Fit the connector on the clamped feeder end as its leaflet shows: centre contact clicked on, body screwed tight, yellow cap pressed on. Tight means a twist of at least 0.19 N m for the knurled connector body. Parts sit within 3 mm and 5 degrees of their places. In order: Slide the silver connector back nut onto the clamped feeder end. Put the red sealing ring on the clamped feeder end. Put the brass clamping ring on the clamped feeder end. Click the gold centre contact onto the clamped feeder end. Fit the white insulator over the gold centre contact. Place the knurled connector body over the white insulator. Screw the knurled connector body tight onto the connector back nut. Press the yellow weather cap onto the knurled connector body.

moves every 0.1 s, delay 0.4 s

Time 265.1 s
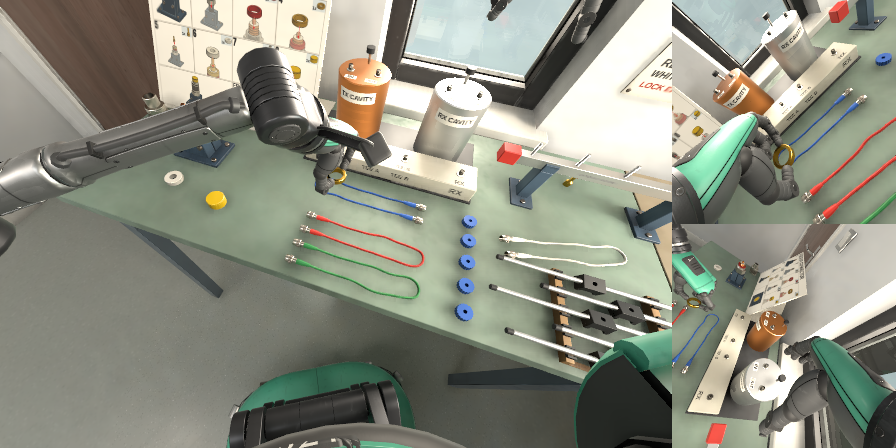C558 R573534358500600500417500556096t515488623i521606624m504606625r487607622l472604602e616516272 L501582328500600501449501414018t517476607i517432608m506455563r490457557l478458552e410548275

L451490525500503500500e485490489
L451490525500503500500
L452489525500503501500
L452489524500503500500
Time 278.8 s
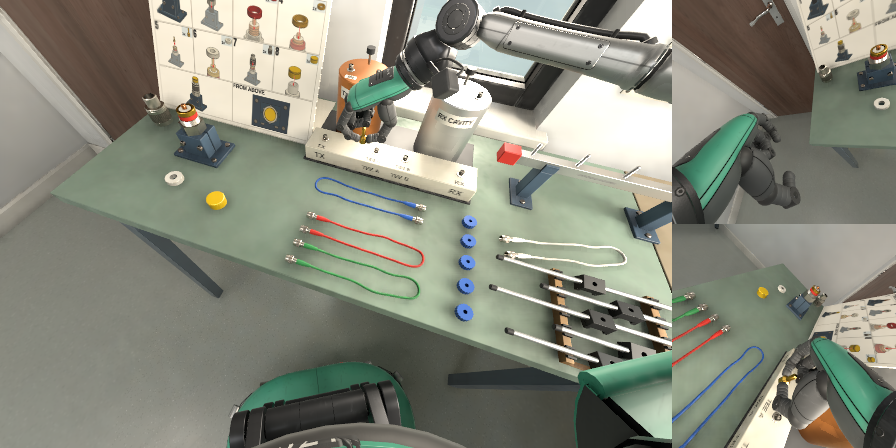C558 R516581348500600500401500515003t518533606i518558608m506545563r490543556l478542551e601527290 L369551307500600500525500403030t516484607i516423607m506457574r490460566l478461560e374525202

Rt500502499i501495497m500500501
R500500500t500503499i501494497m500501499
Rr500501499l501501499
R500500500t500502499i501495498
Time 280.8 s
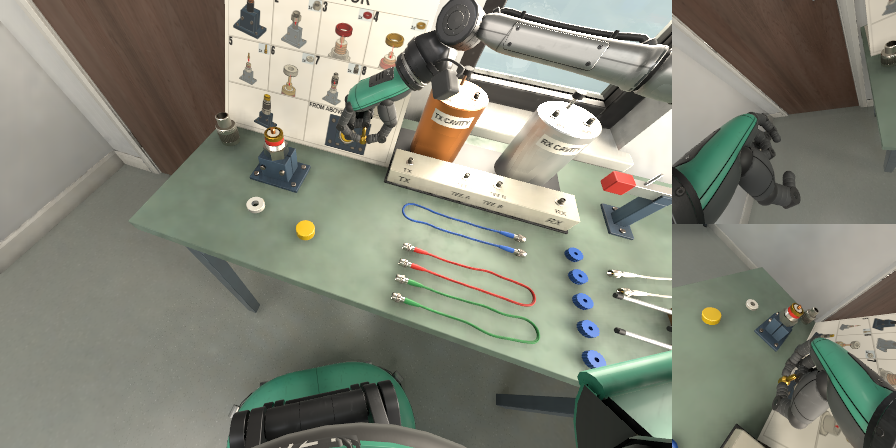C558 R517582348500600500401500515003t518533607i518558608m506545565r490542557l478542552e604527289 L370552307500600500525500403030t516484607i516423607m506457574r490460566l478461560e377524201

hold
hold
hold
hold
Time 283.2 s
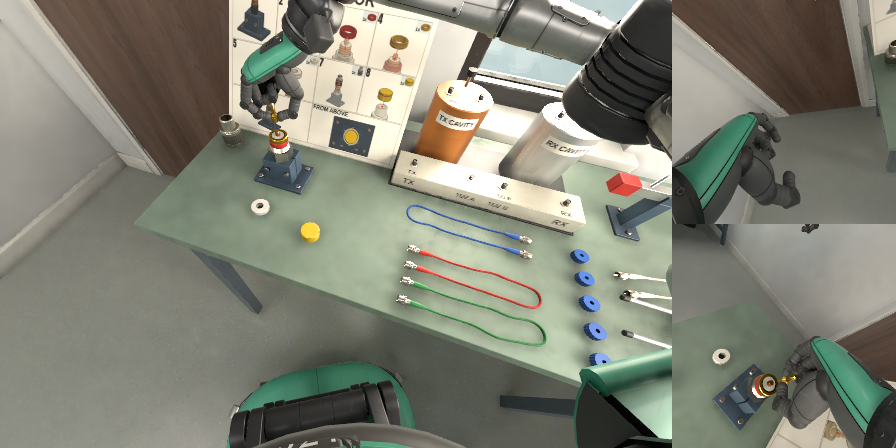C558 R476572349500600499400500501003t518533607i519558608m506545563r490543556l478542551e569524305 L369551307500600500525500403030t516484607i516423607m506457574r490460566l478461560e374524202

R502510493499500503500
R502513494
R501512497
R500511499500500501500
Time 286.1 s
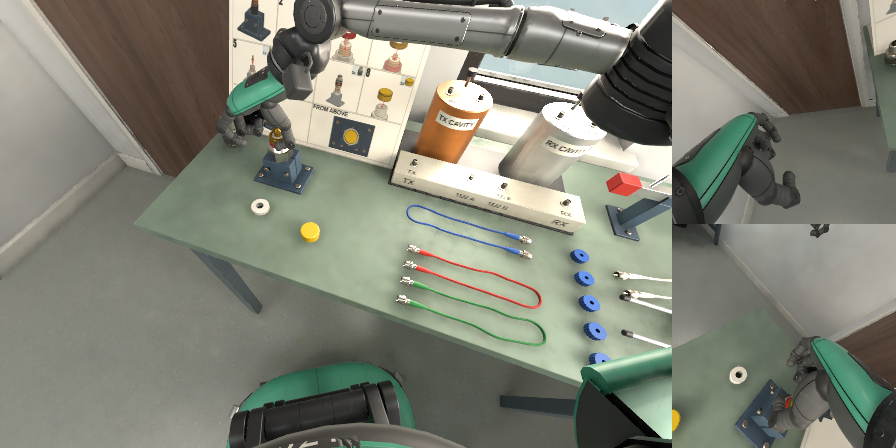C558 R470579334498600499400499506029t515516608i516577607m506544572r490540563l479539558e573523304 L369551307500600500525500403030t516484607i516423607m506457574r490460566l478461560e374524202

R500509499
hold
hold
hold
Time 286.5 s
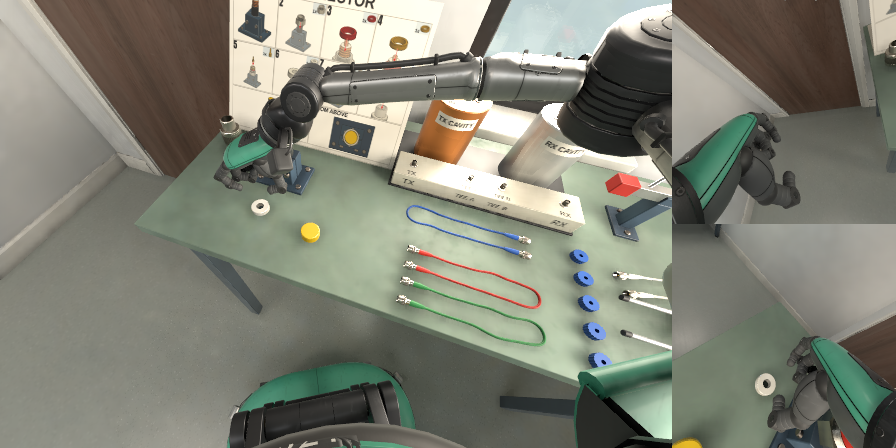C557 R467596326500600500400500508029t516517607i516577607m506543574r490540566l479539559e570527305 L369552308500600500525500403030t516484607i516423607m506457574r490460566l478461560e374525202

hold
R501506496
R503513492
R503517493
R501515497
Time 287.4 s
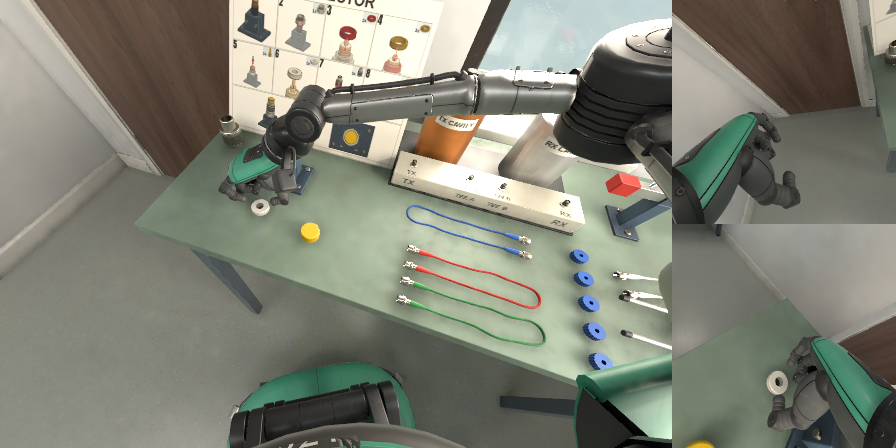C557 R467601324500600500400500508029t516517607i516577607m506543574r490540566l479539559e570530305 L369551307500600500525500403030t516484607i516423607m506457574r490460566l478461560e374525202

hold
hold
R500500500t500504499i500497500
Rt500506499i500495500
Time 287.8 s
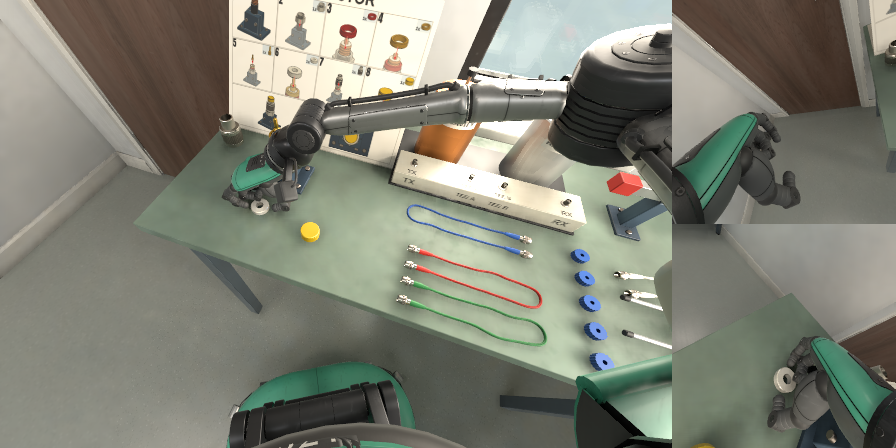C558 R467605324500600500400500508029t516517607i516577607m506543574r490540566l479539559e569531305 L369551307500600500525500403030t516484607i516423607m506457574r490460566l478461560e374524202

Ri500495500
Ri500495500
R500500500500499500500i500495500
Rt501501500i501495500
Rt500497500i500499500
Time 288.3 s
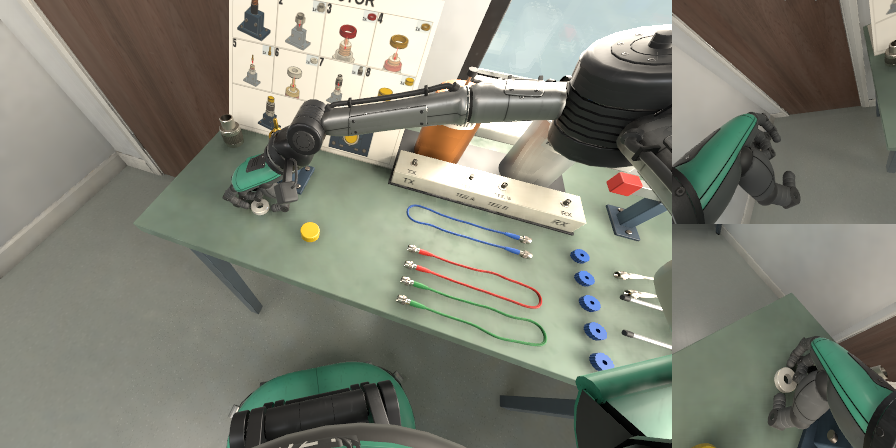C558 R467605324500600500400500508024t516520606i516574607m506543574r490540566l479539559e569531305 L369551307500600500525500403030t516484607i516423607m506457574r490460566l478461560e374524202

Rt500499500i500499499m500500499r500500499
Rt500503499i501497498m500500497r500500497l500500498
R500498500t500507499i501493498l501500497
R500492500m500500497r500500497
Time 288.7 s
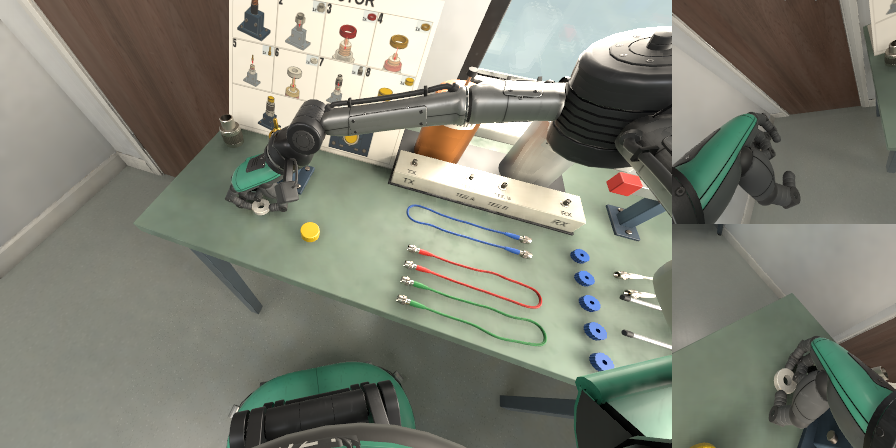C558 R467605324500600500400500507019t516522606i517569608m506543574r490540566l479539559e569531305 L369551307500600500525500403030t516484607i516423607m506457574r490460566l478461560e374524202

R500484500m500500497r500500497l501501497
R500474500t500506499i501493498m500500497r500500497
R500468500500501500500m500500497r500500497l500500498
R500476499m500500497r500500497l500500498
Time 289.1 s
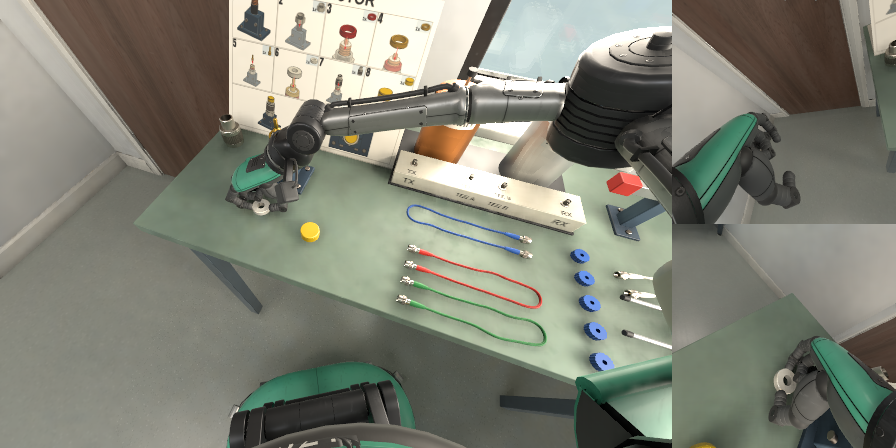C558 R467605324500600500400500507018t517523606i517568607m506543572r490540564l479539558e569531305 L369551307500600500525500403030t516484607i516423607m506457574r490460566l478461560e374524202

R500490499
Rm500500497r500501498l500501498
hold
R501496501
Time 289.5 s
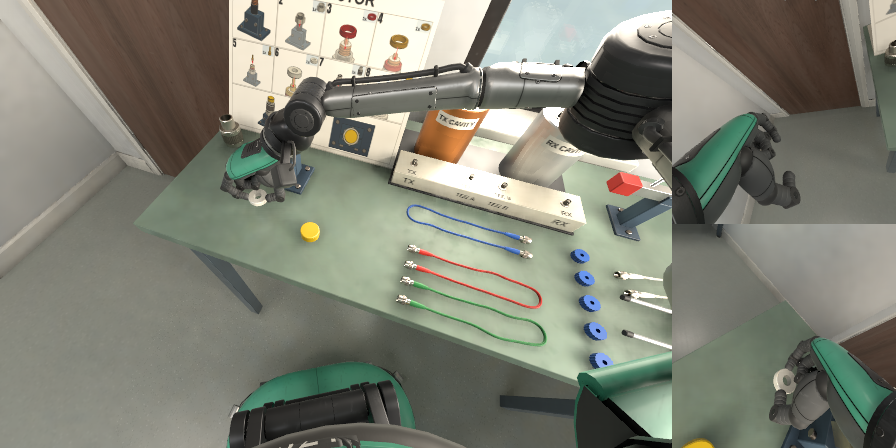C558 R467596324500600500400500507017t516523607i517568608m506543568r490540560l479540554e571527305 L369551307500600500525500403030t516484607i516423607m506457574r490460566l478461560e374524202

R502476503500499500500m500501498r499501499l500501499e502489499
R503456508500498500500e504482498
R507447518500498500500e505483497
R511452528500498500500m500501500r500501499e503489498
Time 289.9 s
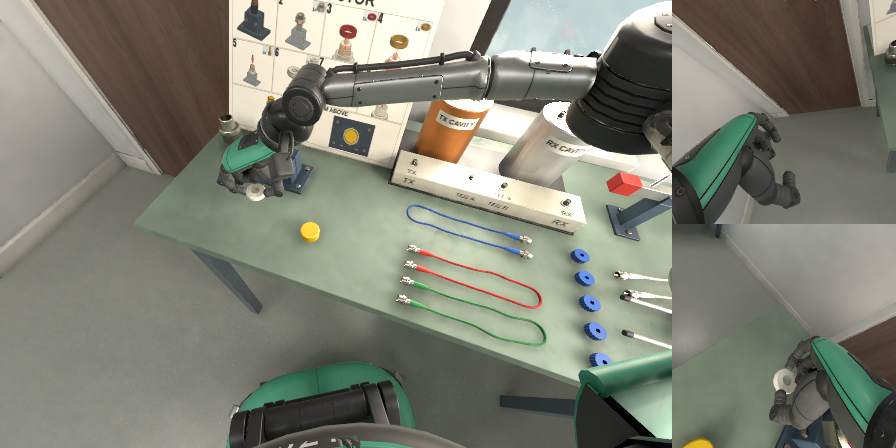C558 R467594324500600500400500508017t516524607i517568608m506543564r491540558l479540552e571526304 L369551307500600500525500403030t516484607i516423607m506457574r490460566l478461560e374524202

R515458537500497500500e500493499
R517467540e496497501
R515483536499498500500e494502502
R511501527500498500500e495506502
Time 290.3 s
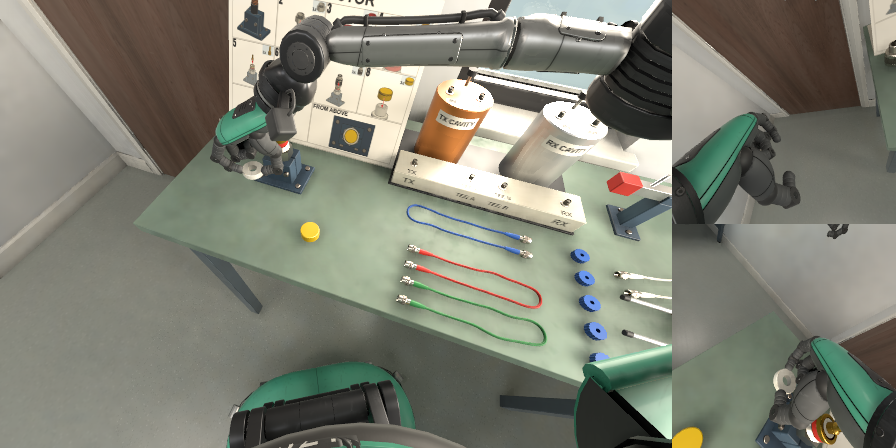C558 R469580327500600500400500506018t516524607i517568608m506544563r490541557l478541551e573521304 L369551307500600500525500403030t516484607i516423607m506457574r490460566l478461560e374524202

R506507514500498499500
R502503505
hold
hold
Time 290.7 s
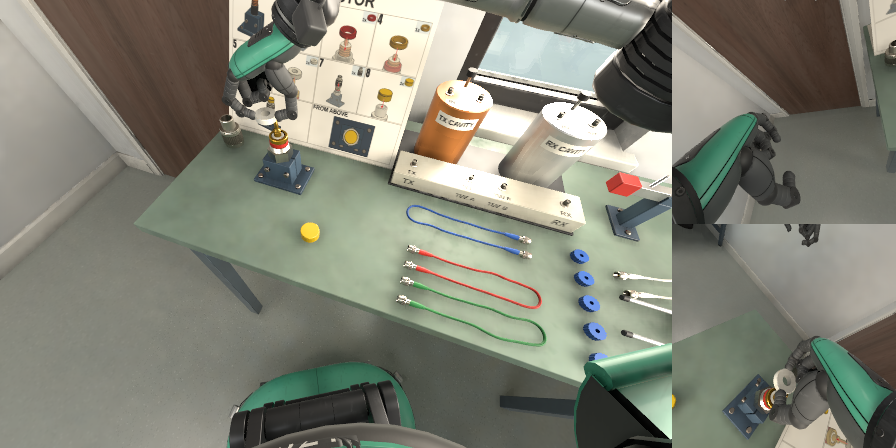C558 R475566343500600500400500502018t516524607i517568608m506545563r490542556l478541551e572520304 L369551307500600500525500403030t516484607i516423607m506457574r490460566l478461560e374525202

R500506500
R500512500501500500500
R501516500
R501515500
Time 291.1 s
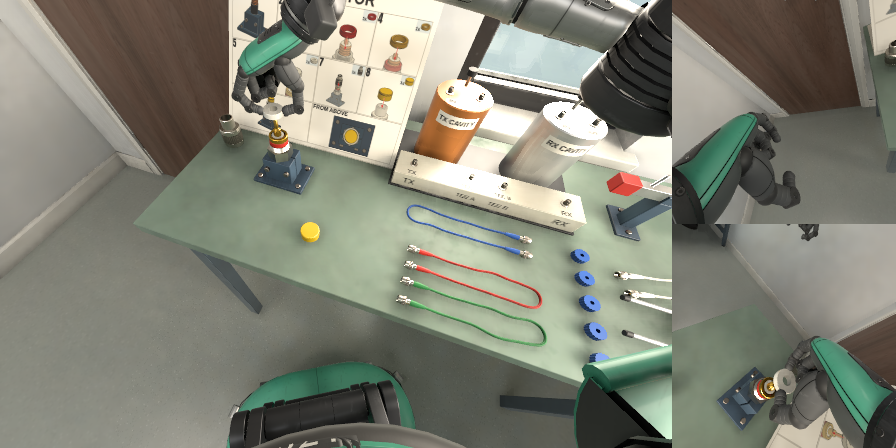C558 R477568346500600499400500500018t516524607i517568608m506545563r490542556l478541551e571521304 L369551307500600500525500403030t516484607i516423607m506457574r490460566l478461560e374524202

R500513500
R500510500
R500509500
R500509499
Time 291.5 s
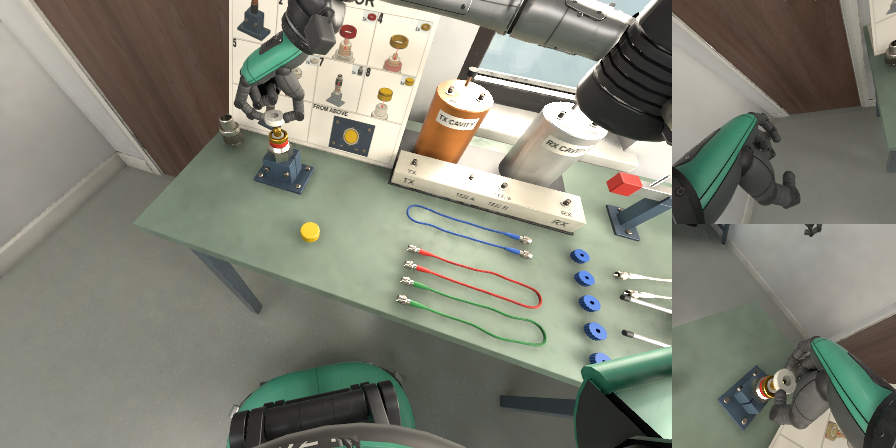C558 R477572346500600500400500500018t516524607i517568608m506545563r490542556l478541551e571523304 L369551307500600500525500403030t516484607i516423607m506457574r490460566l478461560e374524202

R500506499
hold
hold
Lt500500501i500499502m500500501
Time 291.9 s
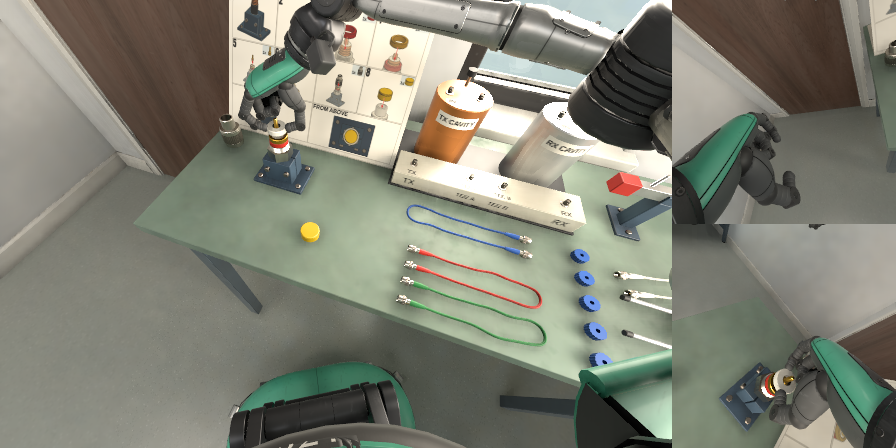C558 R477577347500600500400500500018t516524607i517568608m506545563r490542556l478541551e571525304 L369551307500600500525500403030t516484607i516423607m506457574r490460566l478461560e374524202

Lt501504508i500493511m499499512
Lt503513515i502483517m498486535
Lt499523515i505477513m499463546
Lt499523507i507482505m501443535
Lt498514501i506492500m502452515
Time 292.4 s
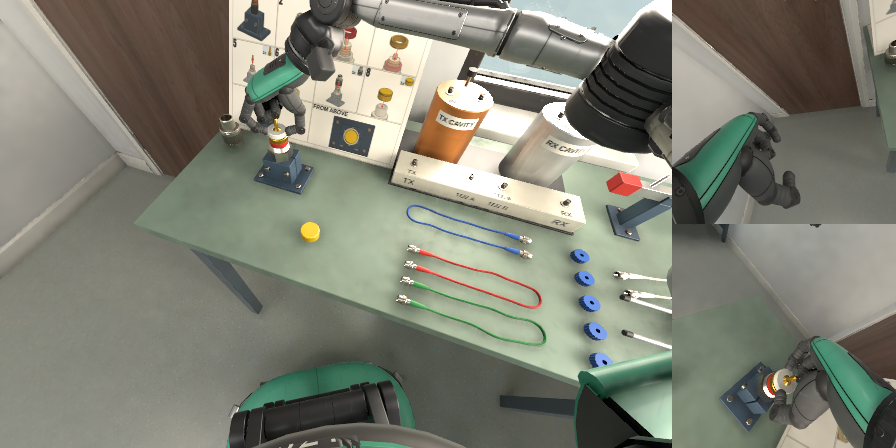C558 R477578347500600500400500501018t516524607i517568608m506545562r490542556l478541551e571526305 L369551307500600500525500403030t516484607i516422608m506457575r490460566l478461560e374525202

Lt499506499i503497500m501472502
hold
hold
R501501499500501500500t500502499i500496499 L516504514500495500500t500495501i500509501m500506500
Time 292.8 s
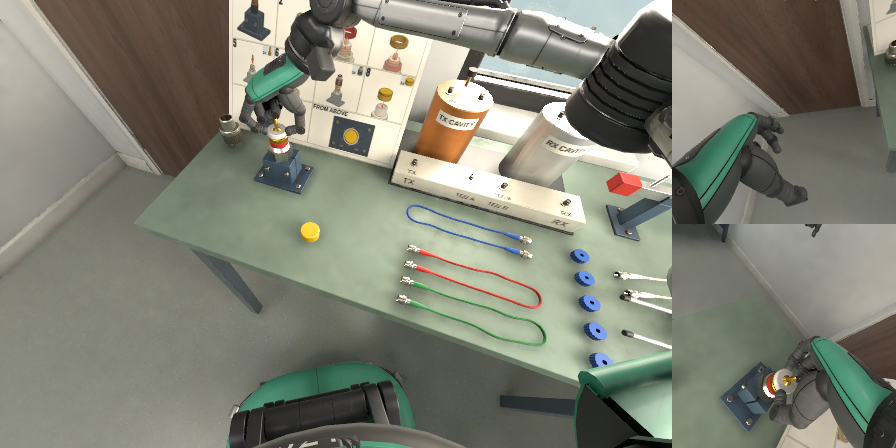C558 R477578347500600500400500501018t516524607i517568608m506545562r490542556l478541551e571526305 L369551307500600500525500403082t516506624i520397625m505422623r490460566l478461560e374524202

R501501500500502500500t500499500i500499500 L532508528500490500500t500489501i500515501m500512500
R500502500500502500500i500501500 L541511536500488500500t500485501i500514501m500511500
R501499500500502500500t500498500i500502500 L540511536500488500500t499487500i500505500m500511500
R501485499t500498500i500502500 L540511536500488500500t499495500i500504500m500505500
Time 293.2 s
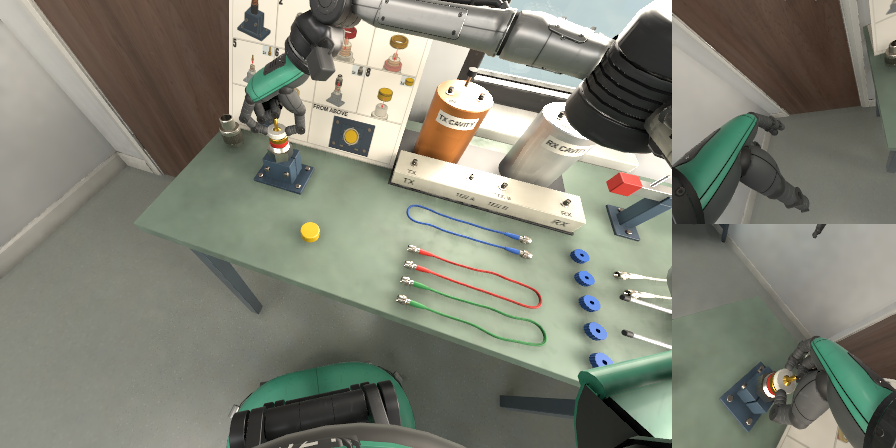C558 R477578347500600500400500501018t516524607i517568608m506545562r490542556l478541551e571526305 L369551307500600500525500403096t515512623i523394624m506394625r490460566l478461560e374524202

R502470499500502500500t499497500i499503500e503483498 L540511536500488501500t500497500m500505500
R509463499500508500500t499494500i499508499m500499504r500499504l500499501 L540510535500488501500t500495500i500501500m500501500
R519468499500515500500t499496500i499507499m500499506l500498505 L540511534500488501500t500491500i500502500m500502500r500500498l501499498e517510552
R533478498500519500500m500500506r500497504l500499504 L541511535501488500500t500499500i500501500r499500500l501500500
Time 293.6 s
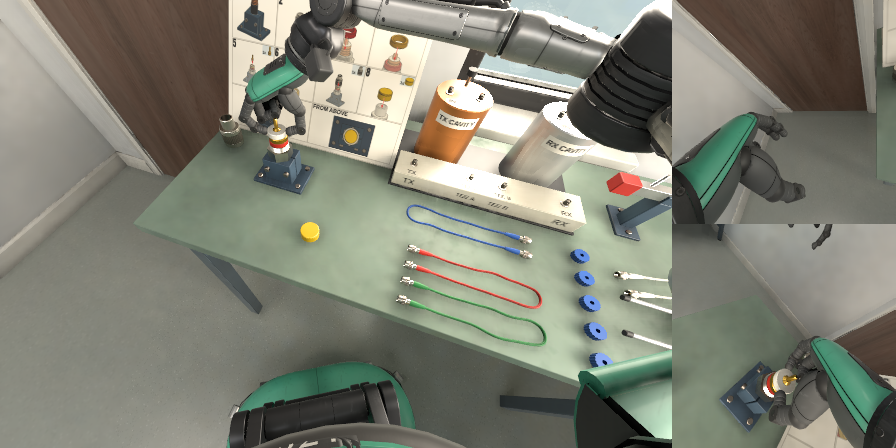C558 R477578347500600500400500503020t517522607i517569608m506546562r490542556l478541551e572526304 L384555320500600500540500408074t515497624i523410626m506407625r490460566l478461560e373530218

R543487498500520500500i500501500m500500506r500499505 L541510535501488500500t500503500m500502500
R549493498500520501500m500499505l501500502 L540511535500488500500r500500501l500500501
R549493498500520500500m500499504r500501503e541492476 L539511535500488501500
R549493497499520500500r500500502l500500502e538493474 L539511535500488501500e538501545
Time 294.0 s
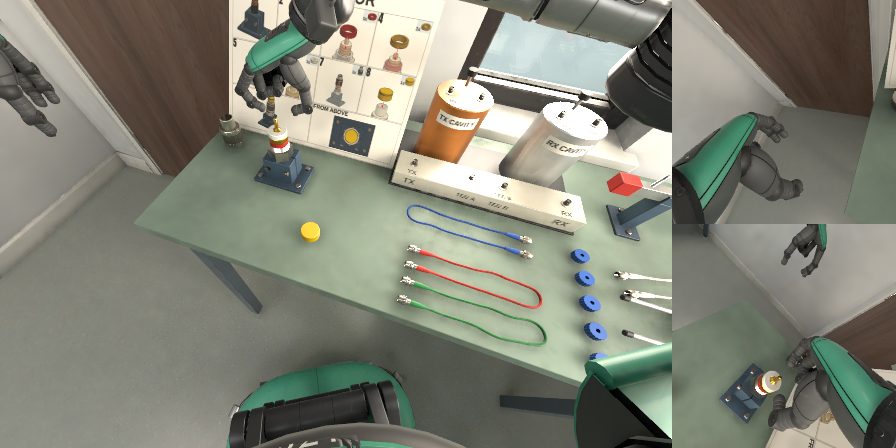C558 R480566346500600500401500515029t516517607i516577608m506544566r490541559l478540553e577518302 L400560335500600499555499416064t515491624i523412625m506411626r490460566l479461559e378536240

R548493497499520500500r500500502l500500502 L540511535501488500500e542499541
R549492498499520500500 L540510535501488500500e546497538
R549493498499520499500 L540511534500488500500
R549494497499520499500l500499501 L539512535500488501500
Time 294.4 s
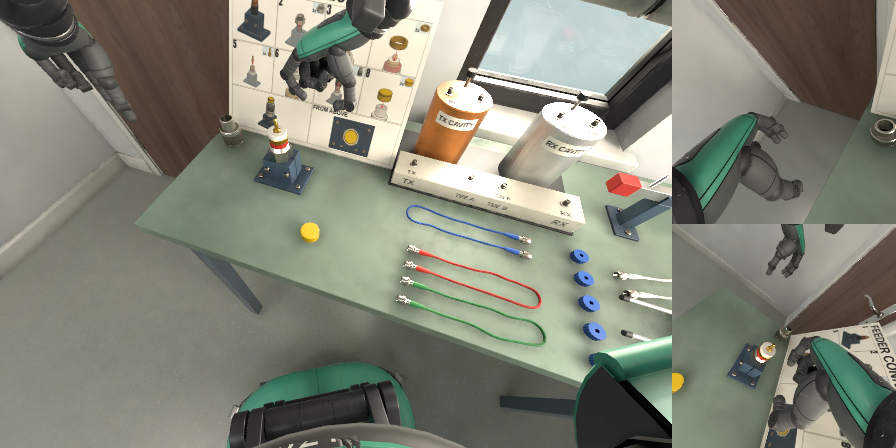C558 R499562346500600501409499542029t515517607i516578608m506543573r490540564l479540557e594514293 L416565349500600500569499427066t515493624i523413625m506413626r490460566l479461560e391539261

R548493498500520499500 L537514534501488501500
R549493498500520499500 L527523524501492500500
R549492498500520500500 L515528513501496500500
R548492497500520500500 L504522504
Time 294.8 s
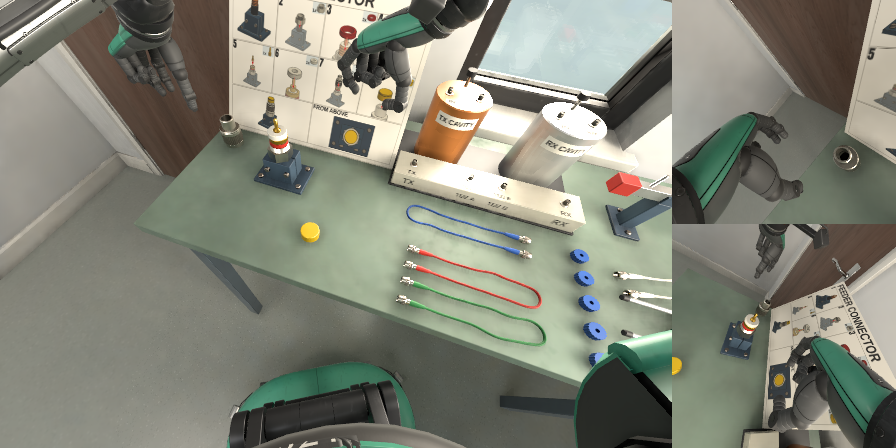C558 R519559345500600500425500567029t515517607i516578608m506543574r490540566l478540558e608514282 L433569364500600499580499441066t515493624i523413625m506413626r490460566l479461560e410538277

R547492497499520499500 L500509501
R548493498499520499500
R549493498500520499500
R549493498500520499500
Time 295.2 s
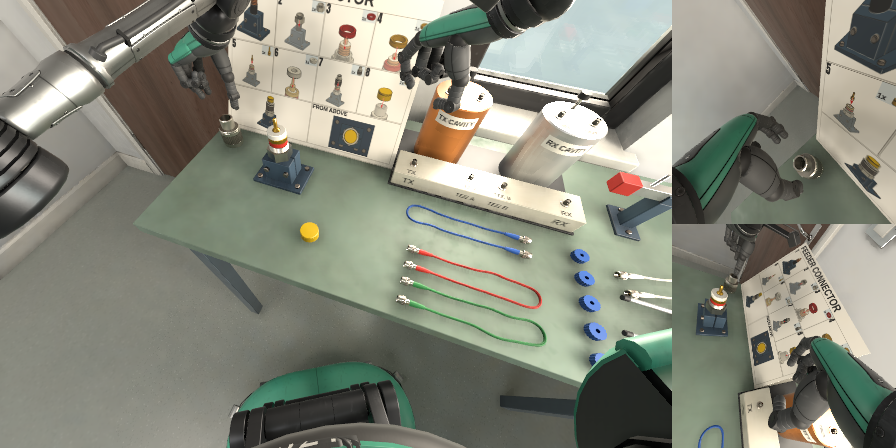C558 R539556344499600500448499585029t515517607i516578608m506543574r490540566l478539559e618518269 L444578374500600499587500451066t515493624i523413625m506413626r490460566l479461560e429538285

R546493498499518499500
R529495499499512499500
R511498500
hold
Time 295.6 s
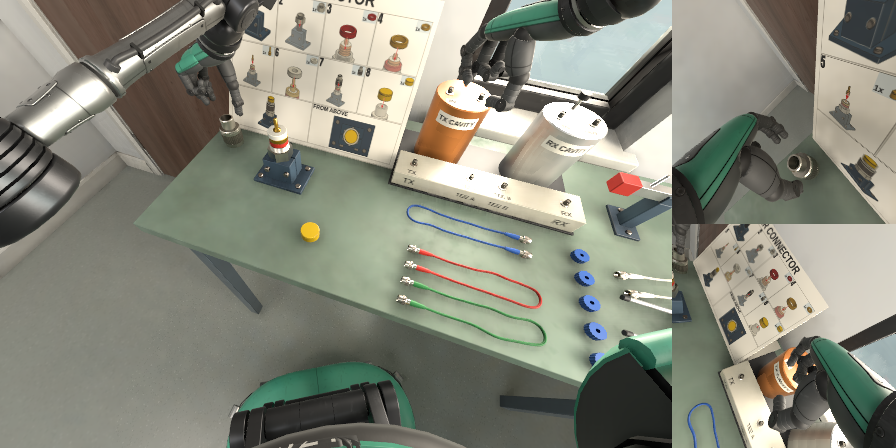C558 R559553343499600501475499597029t515517607i516578608m506543574r490540566l478539559e624523259 L444580375500600500587500451066t515493624i523413625m506413626r490460566l479461560e430540285

hold
hold
hold
L500512498
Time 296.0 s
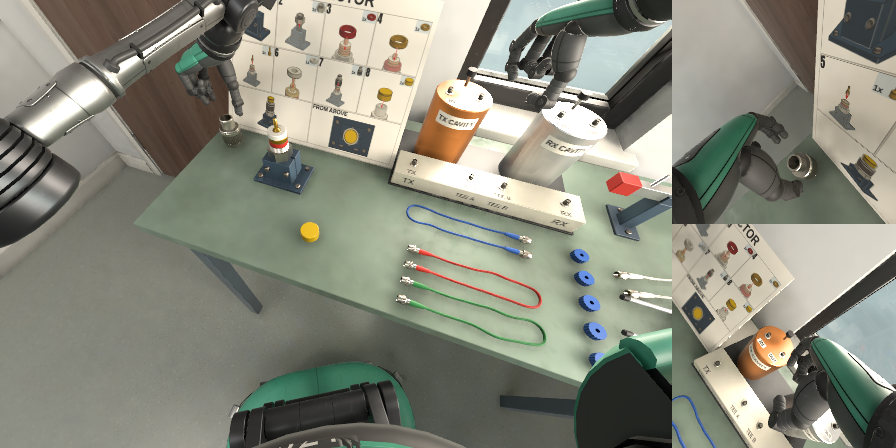C558 R572551342500600500492500600029t515517607i516578608m506543574r490540566l478539559e626526254 L444580375500600500587500451066t515493624i523413625m506413626r490460566l479461560e430540285

L499524496
L499530497
L499528499
L500525500
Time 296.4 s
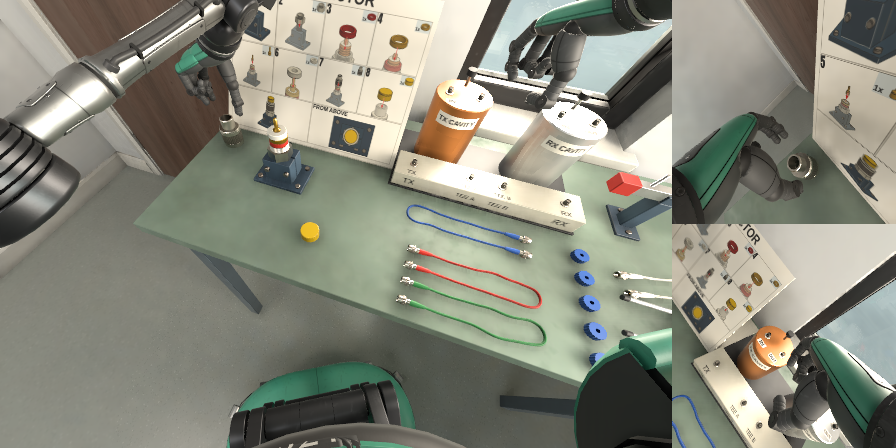C558 R572551342500600500492500600029t515517607i516578608m506543574r490540566l478539559e626526254 L444580375500600500587500451066t515493624i523413625m506413626r490460566l479461560e430540285

L500521499e501506499
L501512499
hold
L500500500
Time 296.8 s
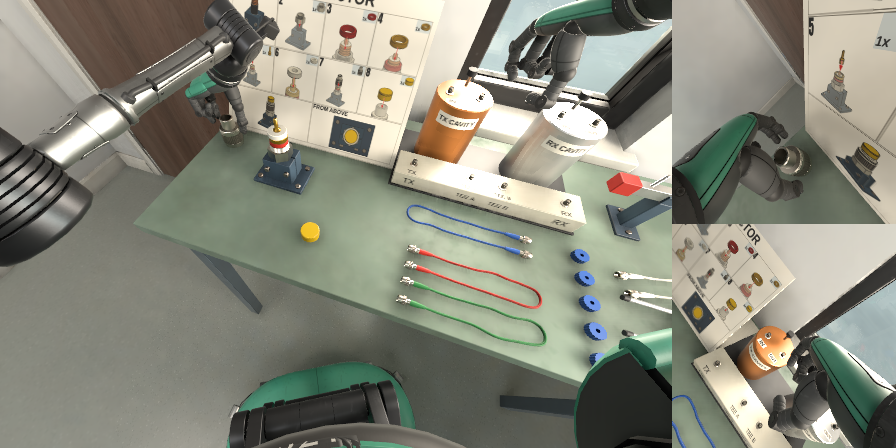C558 R572551342500600500492500600029t515517607i516578608m506543574r490540566l478539559e626526254 L444592374500600500587500451066t515493624i523413625m506413626r490460566l479461560e429545284

hold
Lt500497500i500503500m500503500
Lt500495500i500505500m500505500
Lm500505500
L500499500500499500500t500496500i500505500m500505500
Lt500496500i500505500m500505500
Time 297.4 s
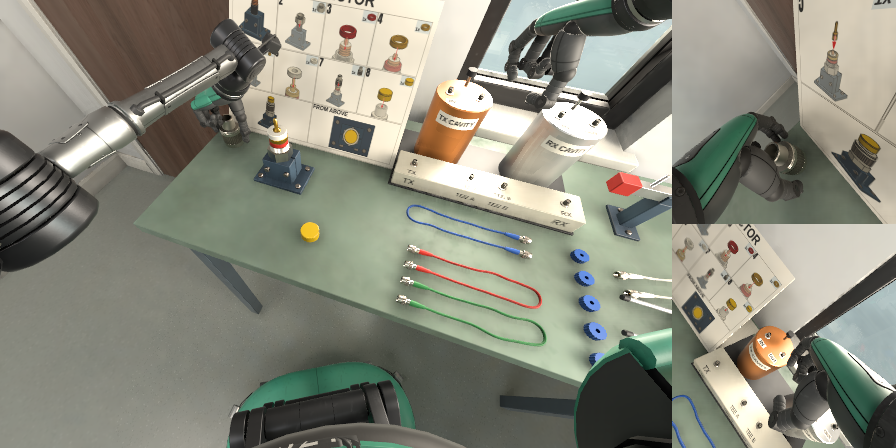C558 R572551342500600500492500600029t515517607i516578608m506543574r490540566l478539559e626526254 L444597374500600500587500451066t515493624i523413625m506413626r490460566l479461560e430547283

Lt500496500i500505500m500505500
Lt500496500i500505500m501505500
Lt500496500i500505500m501506500
Lt500496500i500505500m500506500
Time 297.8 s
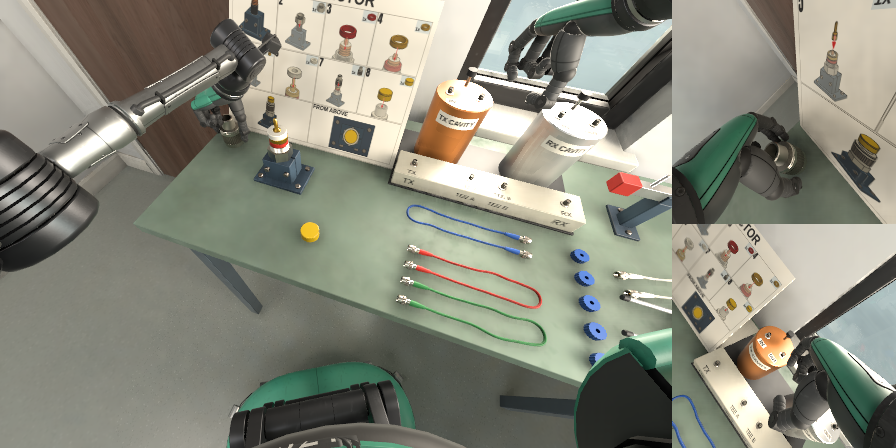C558 R572551342500600500492500600029t515517607i516578608m506543574r490540566l478539559e626526254 L444597374500600500587500451056t515489624i523418625m506418626r490460566l479461560e430547284

Lt500496500i500505500m500500499
L500500500500499500500t500499500i500505500
Li500501500m500502500
Lt501488498i500505499m500508499r500500499l500500499
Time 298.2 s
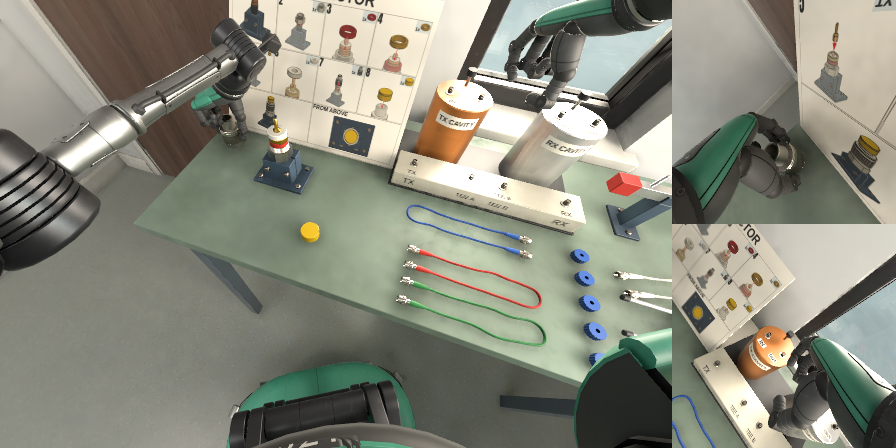C558 R572551342500600500492500600029t515517607i516578608m506543574r490540566l478539559e626526254 L444596374500600500587500452045t515484624i523425625m507424626r490460566l479461560e430547284

Lt502477495i499510497m499513497r500500497l500500497
Lt503471492i499514496m499515495l501500497
Lr500500497
L500498499t502471492i498514497m500515495r500500497l501499497
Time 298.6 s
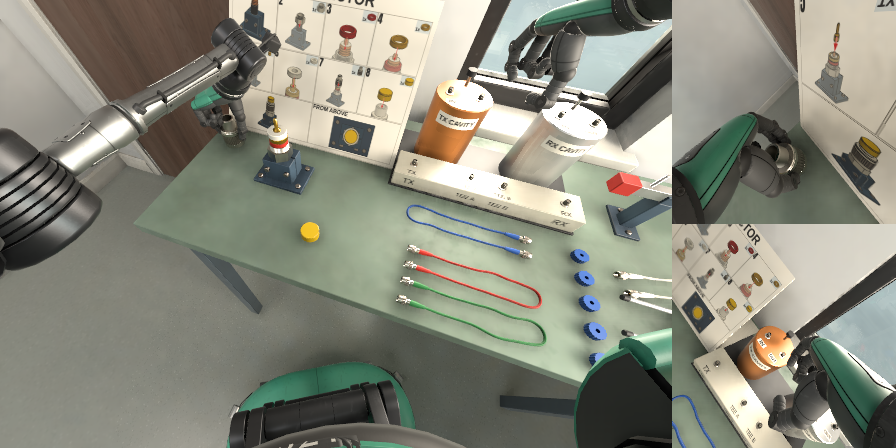C558 R572551342500600500492500600029t515517607i516578608m506543574r490540566l478539559e626526254 L444597374500600500588500452041t515483625i523428626m506425625r490460566l479461560e431546284

L500492499
L500484500r500500497l500500498
L500472500501501500500r500500497l500500498
L500466499
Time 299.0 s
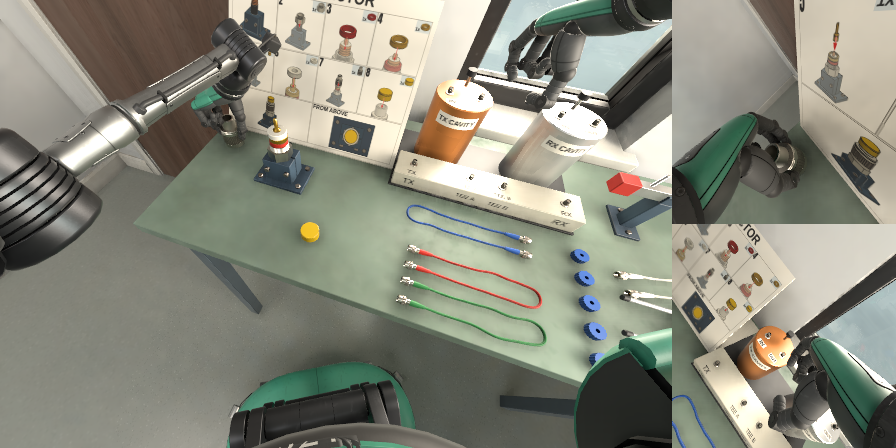C558 R572551342500600500492500600029t515517607i516578608m506543574r490540566l478539559e626526254 L444597374500600500588500452037t515480624i524430625m506428625r490460563l479461557e431546284

L500474499500501500500
Lr500499498l500499498
hold
hold
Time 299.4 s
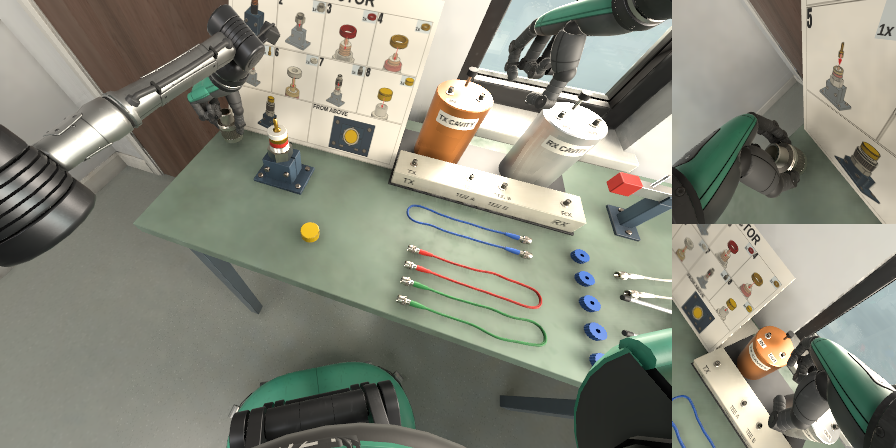C558 R572551342500600500492500600029t515517607i516578608m506543574r490540566l478539559e626526254 L444591374500600500588500452037t515480624i523430625m506428625r490460559l479460554e429545284

Lr499499499l500499499
Rt501498503i499503505
Rt502491512i498512514
Rt502482516i499521516 Lr500498500
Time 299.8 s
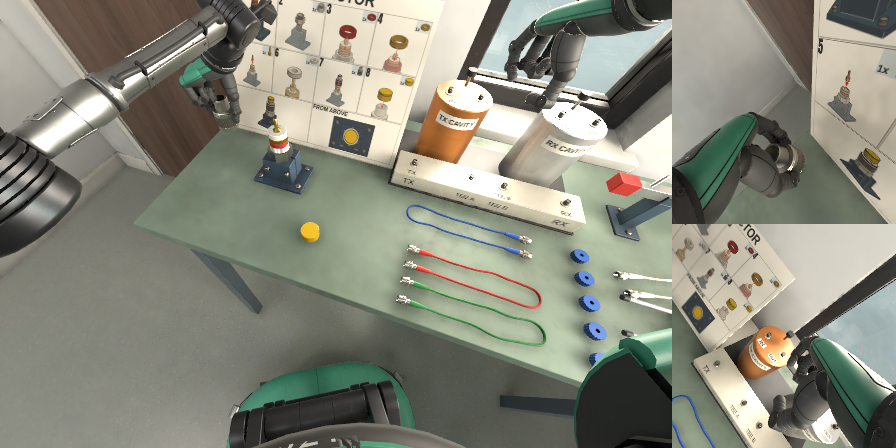C558 R572551342500600500492500600029t515517607i516578608m506543574r490540566l478539559e626526254 L444585374500600500587500451037t515480624i523430625m506428625r491459557l479459552e429542284

Rt498476512i500522509 L500499500
Rt500481504i501513502
Rt498490499i501505499
Rt499496499
hold
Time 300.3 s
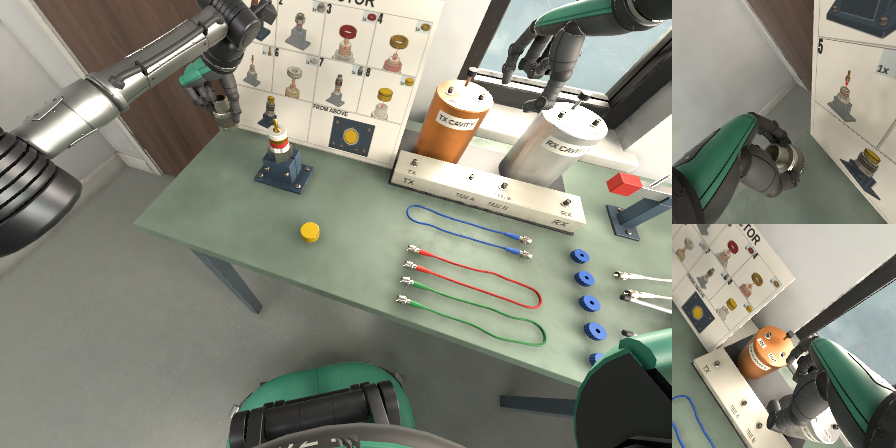C558 R572551342500600500492500600046t517507619i514592622m506543574r490540566l478539559e626526254 L444585374500600500587500451037t515480624i523430625m506428625r490458556l478458551e429542284

hold
hold
hold
hold
